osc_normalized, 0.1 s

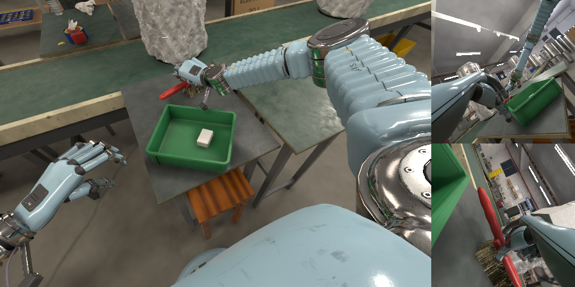R 734 -233 837, 41 -31 -86, 85 48 23, 32, tips 17 66 127, 26 114 128, 7 114 127, -10 65 57, -22 62 50. L 404 91 908, 25 -51 -82, -45 69 -57, 41, tips 16 -60 127, 25 -118 128, 7 -118 127, -11 -118 123, -28 -122 106. Camera 122 -33 1299, 51 -27 -82, -46 -89 0

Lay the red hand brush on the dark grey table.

[0.000, 0.000, 0.000, 0.000, 0.000, 0.000, 0.69, -0.003, -0.022, 0.006, 0.003, 0.024, 0.006, 0.002, 0.020, 0.009, 0.000, 0.000, 0.000, 0.000, 0.000, 0.000, 0.000, 0.000, 0.000, 0.000, 0.000, 0.000, 0.24, 0.000, 0.000, 0.000, 0.000, 0.000, 0.000, 0.000, 0.000, 0.000, 0.000, 0.000, 0.000, 0.000, 0.000, 0.000]
